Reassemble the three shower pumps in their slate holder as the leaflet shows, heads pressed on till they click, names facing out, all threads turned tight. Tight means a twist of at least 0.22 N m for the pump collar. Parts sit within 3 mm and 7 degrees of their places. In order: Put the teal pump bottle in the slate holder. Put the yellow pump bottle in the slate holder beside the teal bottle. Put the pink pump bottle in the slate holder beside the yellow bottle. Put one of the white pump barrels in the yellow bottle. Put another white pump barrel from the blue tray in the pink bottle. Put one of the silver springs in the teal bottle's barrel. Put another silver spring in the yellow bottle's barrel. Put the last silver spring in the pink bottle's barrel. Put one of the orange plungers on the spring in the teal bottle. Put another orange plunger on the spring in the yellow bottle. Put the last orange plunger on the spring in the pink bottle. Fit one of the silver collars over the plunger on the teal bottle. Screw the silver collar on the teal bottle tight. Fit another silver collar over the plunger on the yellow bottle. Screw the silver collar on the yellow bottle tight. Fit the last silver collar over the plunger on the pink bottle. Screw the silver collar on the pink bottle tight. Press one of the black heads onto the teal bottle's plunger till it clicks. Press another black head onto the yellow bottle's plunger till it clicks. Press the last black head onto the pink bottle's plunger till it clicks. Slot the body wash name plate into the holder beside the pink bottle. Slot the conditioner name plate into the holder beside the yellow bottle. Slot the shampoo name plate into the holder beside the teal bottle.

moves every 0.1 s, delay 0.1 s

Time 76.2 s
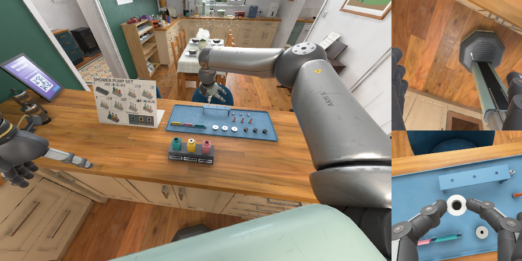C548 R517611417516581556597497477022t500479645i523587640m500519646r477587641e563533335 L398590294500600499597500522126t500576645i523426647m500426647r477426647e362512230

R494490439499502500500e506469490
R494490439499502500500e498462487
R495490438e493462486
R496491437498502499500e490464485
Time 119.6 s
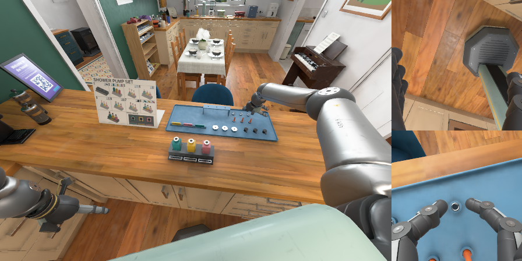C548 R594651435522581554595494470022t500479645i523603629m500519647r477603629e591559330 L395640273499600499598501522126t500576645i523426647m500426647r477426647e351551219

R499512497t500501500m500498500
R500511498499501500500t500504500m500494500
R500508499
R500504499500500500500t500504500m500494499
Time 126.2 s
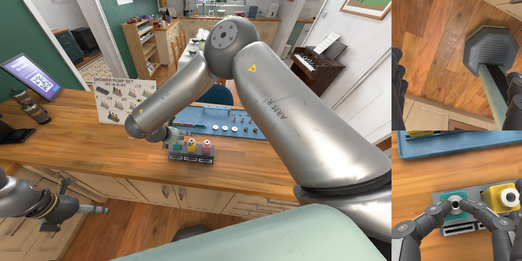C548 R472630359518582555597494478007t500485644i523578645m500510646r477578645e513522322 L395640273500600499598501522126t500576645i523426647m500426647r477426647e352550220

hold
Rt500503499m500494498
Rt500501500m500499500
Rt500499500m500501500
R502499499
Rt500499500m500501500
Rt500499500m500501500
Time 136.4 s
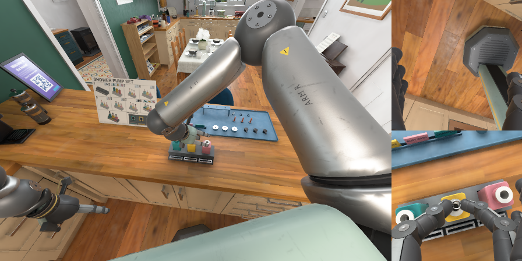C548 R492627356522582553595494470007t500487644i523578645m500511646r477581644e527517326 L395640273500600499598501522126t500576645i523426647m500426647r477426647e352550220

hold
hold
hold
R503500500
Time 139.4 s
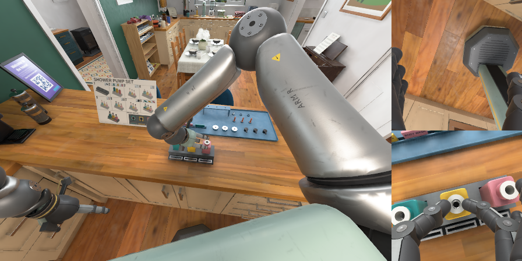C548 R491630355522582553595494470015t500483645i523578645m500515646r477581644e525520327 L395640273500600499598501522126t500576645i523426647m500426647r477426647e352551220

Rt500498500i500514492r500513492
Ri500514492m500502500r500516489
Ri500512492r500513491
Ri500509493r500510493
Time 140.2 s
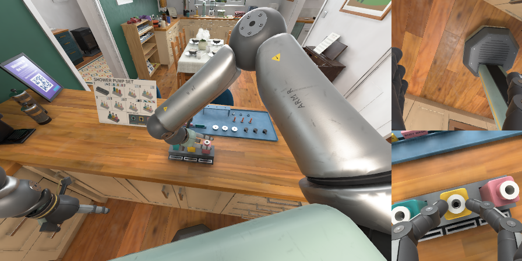C548 R491630355522582553595494470021t500480645i523601630m500519646r477599632e525520327 L395640273500600499598501522126t500576645i523426647m500426647r477426647e352551220

R506486504500498500500r500503497
R514483513500496500500r500504496
R525488524501493501500
R535498535501489501500r500503498
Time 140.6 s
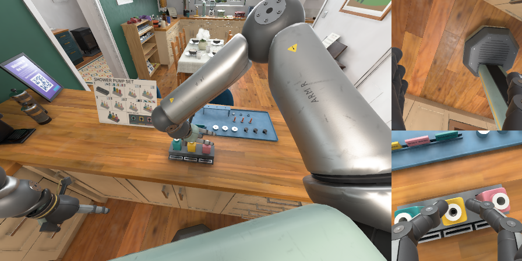C548 R497624361519582555597494476021t500480645i523602629m500519646r477600632e536515328 L395640273500600499598500522126t500576645i523426647m500426647r477426647e352550220

R540506541500487501500e565513514
R541508543500486500500r500503498e577529515
R541509542501486500500e582539509
R542509542501486500500e577540500
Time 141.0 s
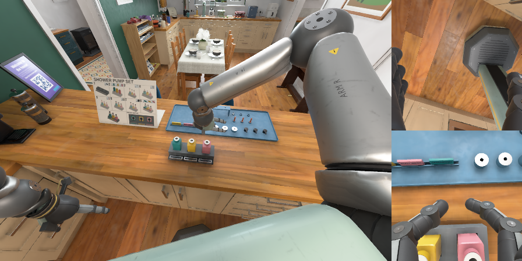C548 R511627377509582556600494493021t500480645i523602629m500519646r477603629e558520332 L395640273500600499598501522126t500576645i523426647m500426647r477426647e351550220

R542508542501487500500e572536491
R541507542502487501500e560530486
R541508543502486501500e550524483
R541508542501486500500e539523484
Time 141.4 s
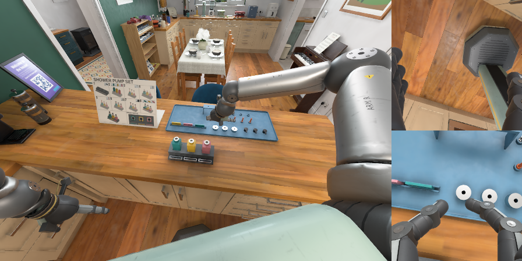C548 R528632395498582557599494513021t500480645i523602629m500519646r477602630e588535329 L395640273500600499598501522126t500576645i523426647m500426647r477426647e351551219

R540509542501486500500e528520487
R540509543501486501500
R539508543501486501500
R539508541501486500500
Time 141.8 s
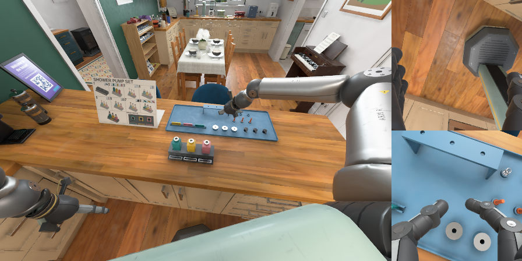C548 R545636414486582556594494532021t500480645i523602629m500519646r477602630e601543324 L395639273500600499598501522126t500576645i523426647m500426647r477426647e351551219

R539509542501485500500
R538510542500485500500
R532515536500488500500
R523522526501491500500
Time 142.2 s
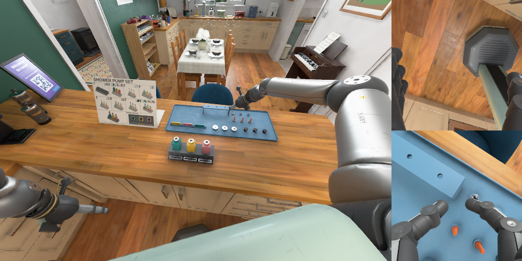C548 R562641432475582551586494551021t500480645i523602629m500519646r477602630e598549326 L395639273499600499598501522126t500576645i523426647m500426647r477426647e351551219

R513524515501495500500
R505518505
R500510499
hold
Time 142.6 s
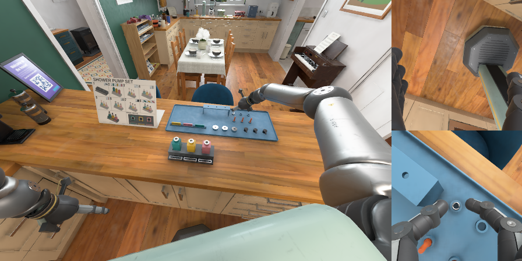C548 R567650438471582550582494557021t500480645i523602629m500519646r477602630e589558330 L395639273499600499598501522126t500576645i523426647m500426647r477426647e351551219

hold
hold
hold
hold
R500499499
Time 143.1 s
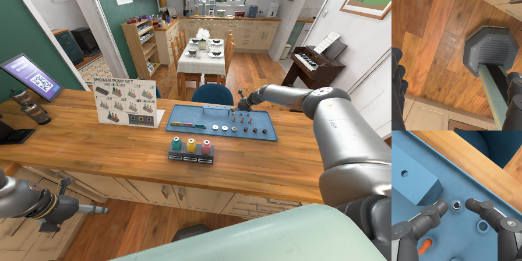C548 R567650438471581550582494556021t500480645i523602629m500519646r477602630e589559330 L395639273499600499598501522126t500576645i523426647m500426647r477426647e351551219

R499499499
hold
hold
hold
R500502498500499500500
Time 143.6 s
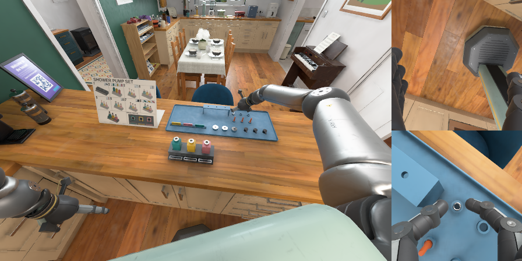C548 R567650438471581550582494556021t500480645i523602629m500519646r477602630e589559330 L395639273499600499598501522126t500576645i523426647m500426647r477426647e351551219

R501506498
R501511498
R501513498t500501500m500499500r500501499
R501511498t500504500m500496500
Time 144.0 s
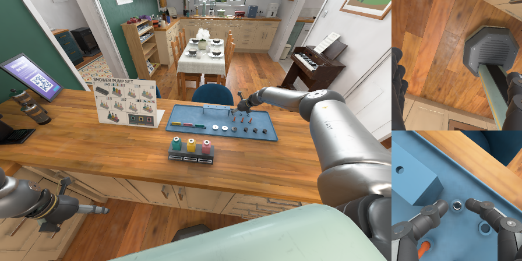C548 R567654438471582550582494557021t500480645i523602629m500519646r477602630e588561331 L395639273499600499598501522126t500576645i523426647m500426647r477426647e351551219

R501508499
Rt500504500m500496500
R500500498t500504500m500496500
R500499498t500499500m500499500
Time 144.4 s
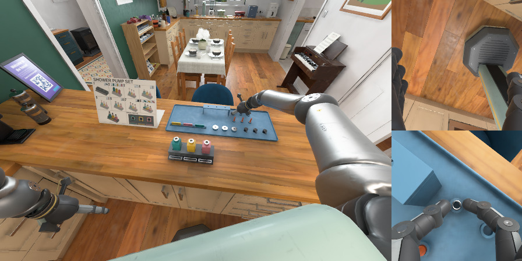C548 R567657438471582550582494557013t500484645i523602629m500515646r477601631e586565331 L395639273499600499598501522126t500576645i523426647m500426647r477426647e351551219

Rt500503499i500499501m500495498r500500499
Rt500506498i500497503m500490496r500497502
Rt500509497i500495504m500488495r500494505
Ri500494505m500490496r500494504
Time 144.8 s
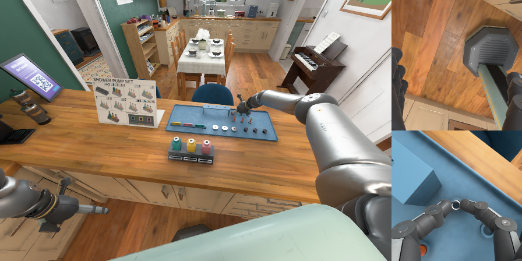C548 R567657438471582550582494557008t500486644i523601630m500511645r477597634e586565331 L395639273500600499598501522126t500576645i523426647m500426647r477426647e351551219

Ri500494505r500496503
Ri500494505r500497502
Ri500493505
Ri500493504
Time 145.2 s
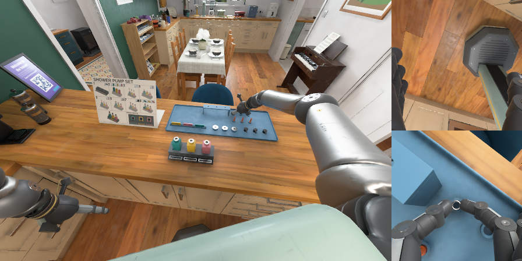C548 R567657438471582550582494557007t500486644i523594636m500511645r477589640e586565331 L395639273499600499598501522126t500576645i523426647m500426647r477426647e351551219

Ri500493504r500501499
Ri500493504
Ri500493504
Ri500493503
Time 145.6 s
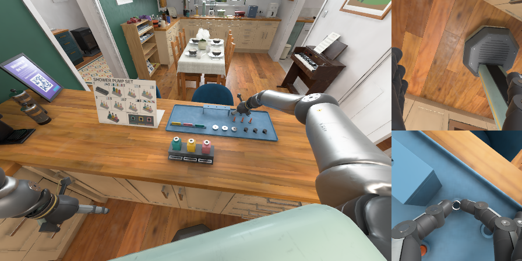C548 R567657438471582550582494557007t500486644i523585641m500511645r477585642e586565331 L395639273499600499598501522126t500576645i523426647m500426647r477426647e351551219

Ri500494503
hold
R500498498
R500492498
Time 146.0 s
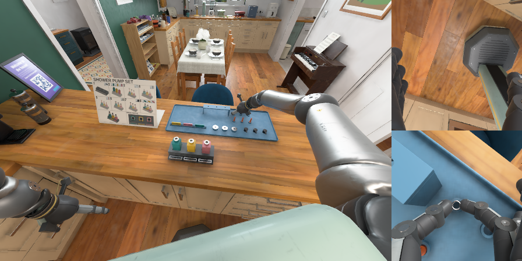C548 R567657438471582550582494557007t500486644i523578645m500511645r477584643e587564331 L395639273499600499598501522126t500576645i523426647m500426647r477426647e351551219

R500484498
R498472495
R494463489499501500500
R486464477499506500500
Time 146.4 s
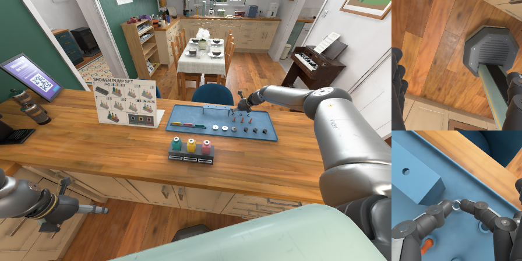C548 R566649437471582550582494557007t500486644i523578645m500511645r477584643e590559330 L395639273500600499598501522126t500576645i523426647m500426647r477426647e351551219

R478471466500511500500e525468485
R472477458500514500500
R468481452499515501500
R466485448499516501500
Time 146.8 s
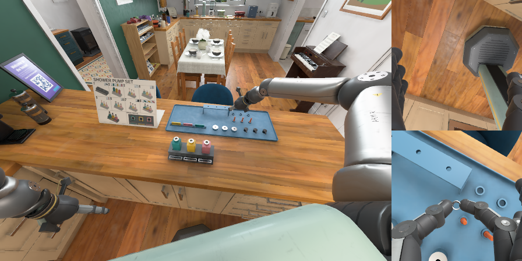C548 R556638422480582554590494542007t500486644i523578645m500511645r477584643e601545324 L395639273499600499598501522126t500576645i523426647m500426647r477426647e351551219

R465487447499516500500
R465487448499515500500e497497502
R464487448499515500500
R464488447499516500500
